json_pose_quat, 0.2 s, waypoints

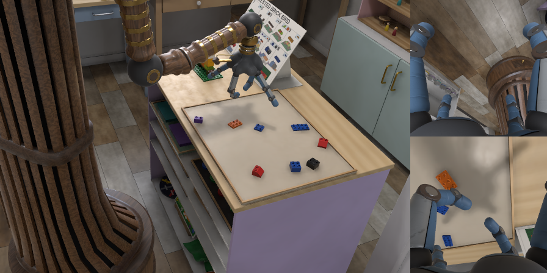R 494 -443 876, 0 1 -100, 99 -15 0, 41, tips 0 -30 163, 146 0 158, 0 30 162, -146 0 157. L 429 493 641, 0 0 -100, 85 -53 0, 195, tips 0 110 179, 110 0 179, 0 -110 179, -110 0 179. Base. Camera -848 -930 1787, 71 33 -62, 46 -89 5
{"right": {"position": [0.494, -0.443, 0.876], "rotation": [0.003, -0.757, -0.654, -0.004], "gripper": 0.041, "thumb": [0.000, -0.030, 0.163], "index": [0.146, 0.000, 0.158], "middle": [0.000, 0.030, 0.162], "ring": [-0.146, 0.000, 0.157]}, "left": {"position": [0.429, 0.493, 0.641], "rotation": [0.000, -0.875, -0.484, 0.000], "gripper": 0.195, "thumb": [0.000, 0.110, 0.179], "index": [0.110, 0.000, 0.179], "middle": [0.000, -0.110, 0.179], "ring": [-0.110, 0.000, 0.179]}, "base": [0.000, 0.000, 0.000]}

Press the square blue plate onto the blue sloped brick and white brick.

{"right": {"position": [0.467, -0.493, 0.864], "rotation": [0.000, -0.732, -0.681, -0.001], "index": [0.145, 0.000, 0.158], "middle": [0.000, 0.030, 0.163], "ring": [-0.146, 0.000, 0.158]}, "left": {"rotation": [0.001, -0.875, -0.484, 0.000]}}
